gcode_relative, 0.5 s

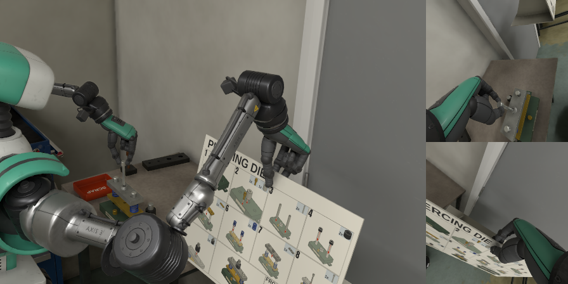R 443 -439 403, -18 -1 -98, 98 2 -18, 0, tips 16 39 124, 25 50 126, 7 51 124, -10 43 56, -22 42 51. L 419 164 195, 0 -1 -100, -77 64 -1, 3, tips 15 -33 124, 16 -58 126, 6 -45 62, -10 -42 56, -22 -42 51. Base. Camera -213 -1112 907, 55 73 -42, 81 -58 4

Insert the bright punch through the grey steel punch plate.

T2 G91 G1 X1.1 Y-0.5 Z-8.9 A-0.3 B-0.3 C0.0 S0.0
